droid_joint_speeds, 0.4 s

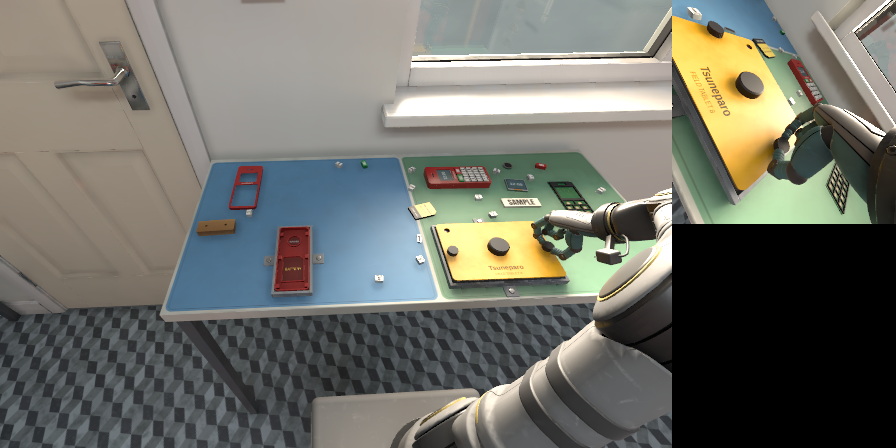R joints 68 17 17 100 36 58 -92, 386 -273 824, -1 0 -100, 93 36 -1, 8, tips 14 24 91, 16 52 92, 6 38 52. Torso joints 356. Base. Head -3 48. Camera 17 154 1327, 67 -4 -74, -5 -100 0

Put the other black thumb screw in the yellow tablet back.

[-0.36, -0.46, -0.09, 0.54, -0.77, -1.05, 2.26, 1.00, 0.000, 0.000, 0.000, 0.000, 0.000, 0.000, 0.000, 0.000, 0.000, 0.000, 0.000, 0.000, 0.000, 0.00, 0.00]
